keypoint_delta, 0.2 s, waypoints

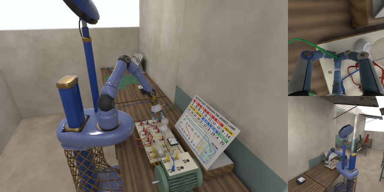R 144 838 1112, 32 93 -18, -41 -3 -91, 8, tips 0 -14 134, 8 7 131, -6 9 131. Base. Camera 909, 0 48 88, 100 -1 0

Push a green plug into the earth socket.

R519492486453513523460515536t500508495i495494496m504492496 B500500500
